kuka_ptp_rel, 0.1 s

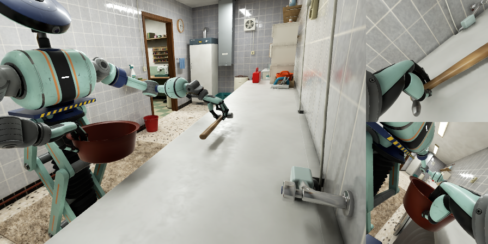R joints 39 80 -57 139 126 -39 -66, 294 -160 1030, 0 47 -88, -4 88 47, 0, tips 16 36 123, 21 51 125, 4 49 122, -12 50 121. L joints 27 61 -23 94 49 -48 18, 621 432 985, 25 3 -97, -97 3 -25, 17, tips 14 -36 124, 23 -68 125, 6 -69 125, -10 -43 55. Torso joints 462. Camera 904 -585 1305, -42 86 -30, 90 42 -5

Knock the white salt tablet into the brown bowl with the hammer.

R: PTP_REL {A1 0.34, A2 0.08, A3 0.26, A4 -1.38, A5 -0.71, A6 1.93, A7 2.24}
L: PTP_REL {A1 4.13, A2 -2.05, A3 -1.06, A4 -6.82, A5 3.17, A6 -0.53, A7 -6.12}
L: GRIP(2.2)
